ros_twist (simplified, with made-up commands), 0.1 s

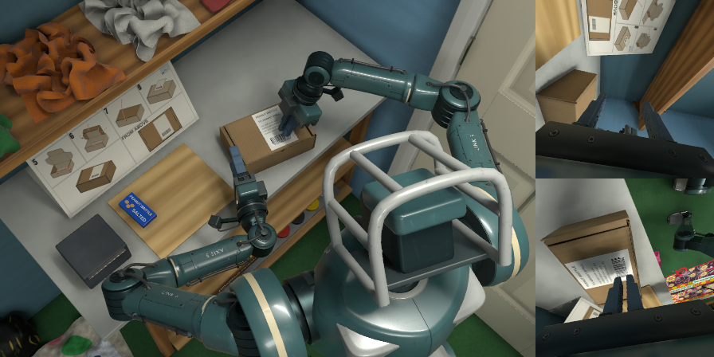R 530 -49 112, -2 34 -94, -100 -7 -1, 8. L 476 105 151, 99 -10 1, -1 0 100, 60. Base. Camera -180 341 1360, 42 -21 -88, -39 -92 3

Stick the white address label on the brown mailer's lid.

right_twist: {linear: {x: 0.017, y: -0.211, z: 0.074}, angular: {x: -0.02, y: -0.02, z: 0.00}}
right_gripper: {position: 0.048}
left_twist: {linear: {x: 0.000, y: 0.000, z: 0.000}, angular: {x: 0.00, y: 0.00, z: 0.00}}
left_gripper: {position: 0.060}
cmd_vel: {linear: {x: 0.000, y: 0.000}, angular: {z: 0.00}}
